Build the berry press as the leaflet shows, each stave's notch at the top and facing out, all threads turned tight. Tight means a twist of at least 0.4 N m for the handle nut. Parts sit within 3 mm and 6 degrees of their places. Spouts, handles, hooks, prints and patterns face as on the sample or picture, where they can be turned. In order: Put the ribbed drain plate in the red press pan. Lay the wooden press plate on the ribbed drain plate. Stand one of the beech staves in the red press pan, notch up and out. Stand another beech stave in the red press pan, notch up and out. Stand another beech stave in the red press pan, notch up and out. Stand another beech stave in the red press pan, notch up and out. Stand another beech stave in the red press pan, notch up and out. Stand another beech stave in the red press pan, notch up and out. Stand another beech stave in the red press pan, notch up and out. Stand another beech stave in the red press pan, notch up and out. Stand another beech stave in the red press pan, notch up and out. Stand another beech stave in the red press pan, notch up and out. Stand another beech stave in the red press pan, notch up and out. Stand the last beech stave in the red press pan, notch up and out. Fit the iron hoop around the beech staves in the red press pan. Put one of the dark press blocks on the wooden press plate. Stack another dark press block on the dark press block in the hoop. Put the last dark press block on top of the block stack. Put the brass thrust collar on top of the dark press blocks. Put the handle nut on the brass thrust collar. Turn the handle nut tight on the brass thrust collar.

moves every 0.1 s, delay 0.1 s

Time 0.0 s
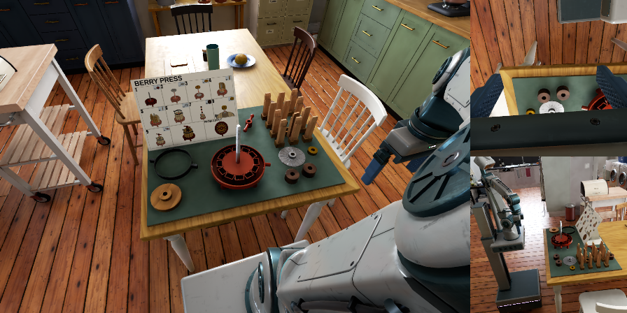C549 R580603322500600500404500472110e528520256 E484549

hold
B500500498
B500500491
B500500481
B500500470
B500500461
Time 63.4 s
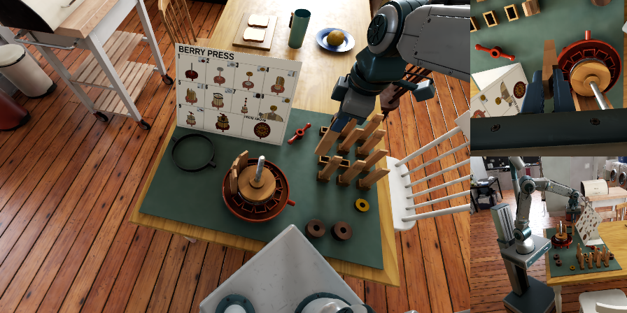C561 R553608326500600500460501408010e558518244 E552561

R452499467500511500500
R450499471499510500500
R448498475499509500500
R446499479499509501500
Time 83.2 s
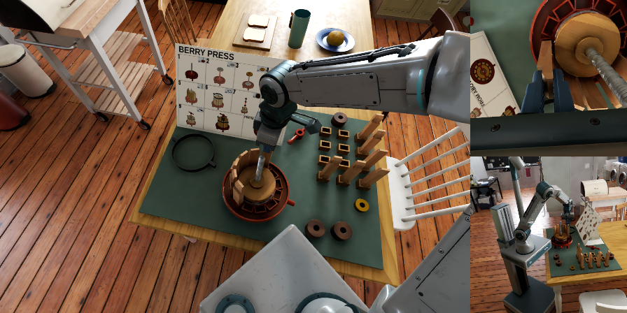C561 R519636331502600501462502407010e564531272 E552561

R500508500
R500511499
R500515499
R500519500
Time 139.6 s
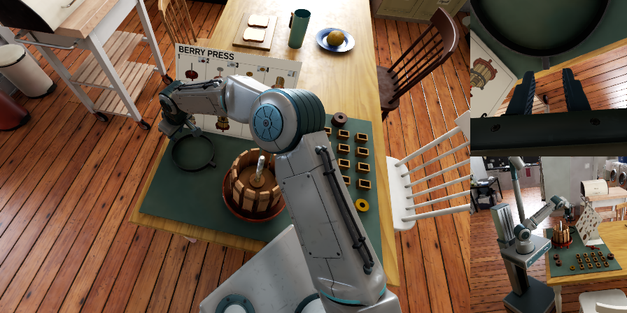C560 R441670367477596517444501417032e515575307 E552561

R493511505
R498505502500500500500
hold
hold
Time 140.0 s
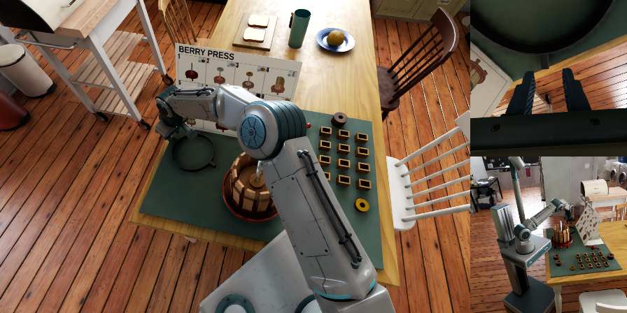C561 R437676370476596517442500419032e511581308 E552561

R500506502
R499513504
R499519504
R499519503
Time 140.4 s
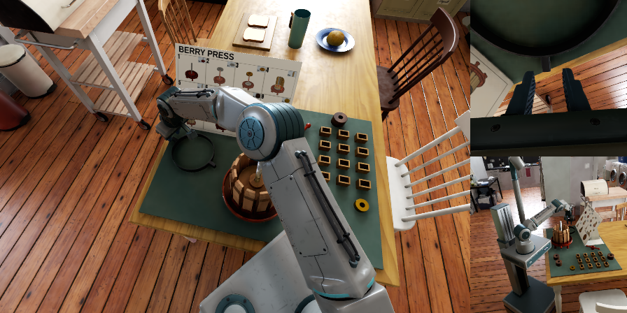C561 R437678371476596517442500419032e510584308 E552561

R500519502
R500517501
R500510500
R500503500
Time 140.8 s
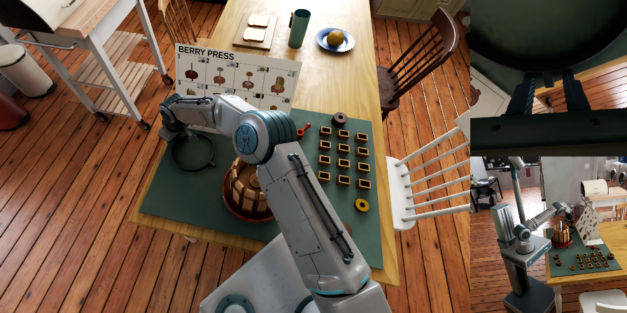C561 R437686371476596517442500419032e509590309 E552561

hold
R500501500500500500468
hold
hold
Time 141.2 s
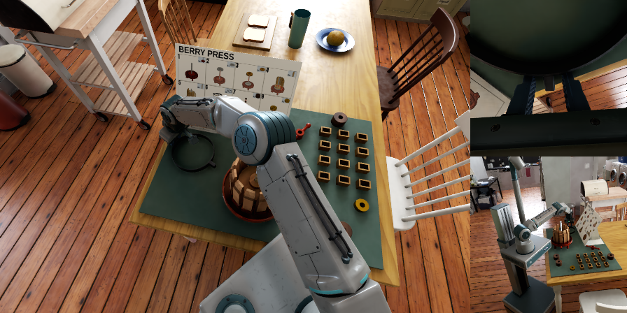C561 R437686372476596518442501419017e508590309 E552561

hold
R500499499e504503503
R500488499499498500500e507497502
R501473498499495500500e508486500
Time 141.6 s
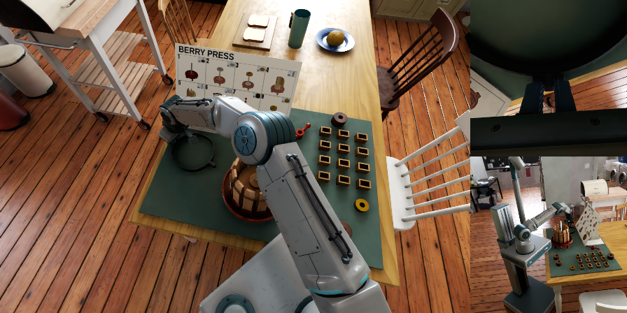C561 R437686372477596518442501419011e509590309 E552561

R503455496499489498500e510476497
R507445491499484496500
R511443486499481495500
R514445482500481495500
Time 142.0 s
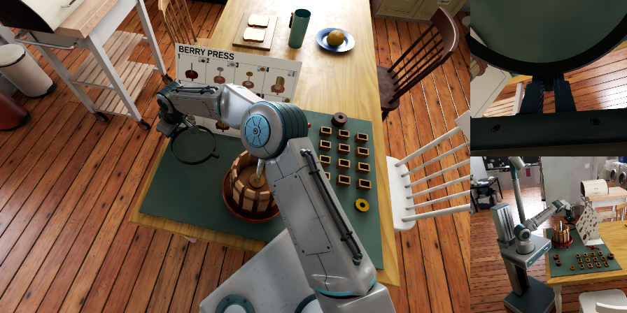C561 R438672370476596514454501411011e513582309 E552561

R517452479499481496500
R519458478499481496500
R522461475499481497500
R524462471499481497500
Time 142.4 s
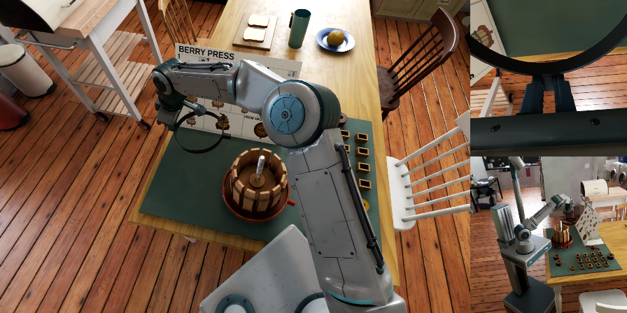C561 R444652362478597507479503402011e522568306 E552561

R527463468499480497500
R530465466499480497500
R532466463498480497500
R533468461498481498500e534473482
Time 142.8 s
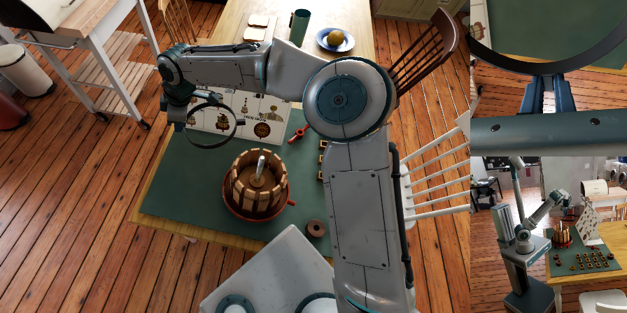C561 R455638350480598501507502400011e534554300 E552561

R533470461498480498500
R532473462499480499500
R531475463499480499500
R530477465498481499500
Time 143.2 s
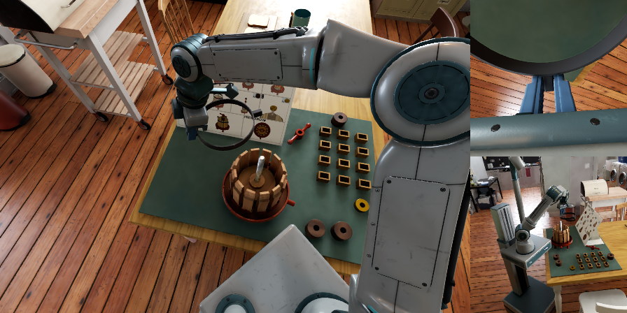C561 R468627334482598493534500406011e548544292 E552561

R530479466498483499500
R530481466499485500500
R533483462499485500500
R536485458499485500500
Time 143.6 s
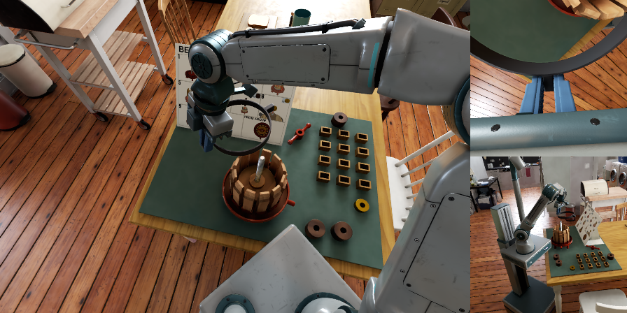C561 R480618320485598487556498417011e560536282 E552561

R537491457498483500500e532489469
R536498458498482501500
R531510464498481502500
R525521471498481502500
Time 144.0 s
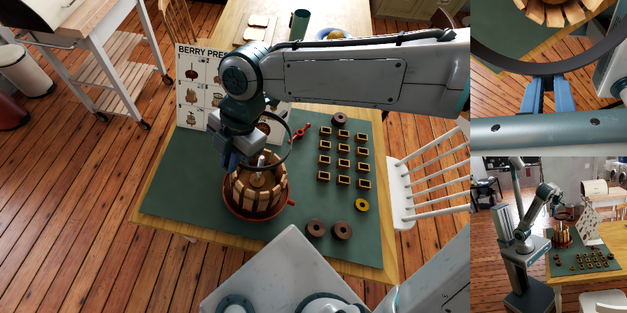C561 R494615303487597481574497433011e573531269 E552561

R518532480498481502500
R512538487498482502500
R506537493499486502500
R503530497500491501500
